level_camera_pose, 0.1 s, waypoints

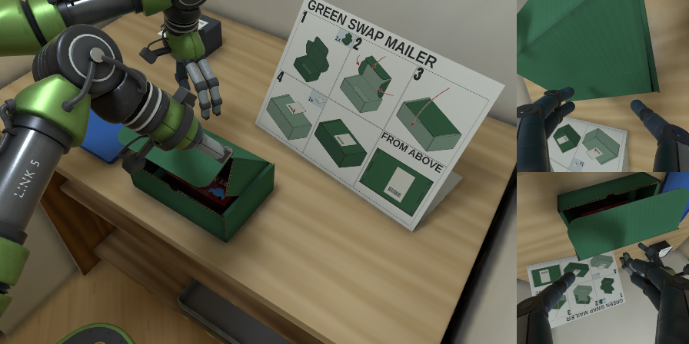R -86 481 498, 24 76 60, -77 -23 60, 79, tips 0 -49 145, 12 48 147, -12 47 147. L -111 570 667, 18 90 -39, -51 43 75, 79, tips 0 49 145, 12 -48 146, -12 -48 147. Base. Camera 724, 0 75 66, 100 0 0
R479620375524576560423477560079t500500500i500500500m500500500 L472643417518590461449543575079t500500500i500500500m500500500 B500500500

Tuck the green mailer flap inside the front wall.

R465623378541560569418490557080i500501500 L485651415534563430479578559079
